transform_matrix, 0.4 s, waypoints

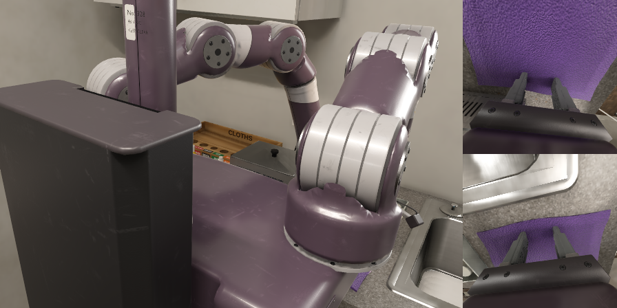R 467 -153 18, 0 0 -100, -100 1 0, 51. L 469 15 20, -1 0 -100, -100 1 1, 50. Base. Camera -341 -300 579, 76 51 -40, 58 -81 5
right matrix: -0.014 -1.000 -0.002 0.467 -1.000 0.014 0.002 -0.153 -0.002 0.002 -1.000 0.018; gripper: 0.051
left matrix: -0.012 -1.000 -0.010 0.469 -1.000 0.012 0.001 0.015 0.000 0.010 -1.000 0.020; gripper: 0.050
base: 0.000 0.000 0.000

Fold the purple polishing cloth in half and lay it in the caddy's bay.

right matrix: -0.014 -1.000 0.005 0.467 -1.000 0.014 -0.001 -0.153 0.001 -0.005 -1.000 0.018; gripper: 0.048
left matrix: -0.012 -1.000 -0.010 0.468 -1.000 0.012 0.000 0.015 0.000 0.010 -1.000 0.020
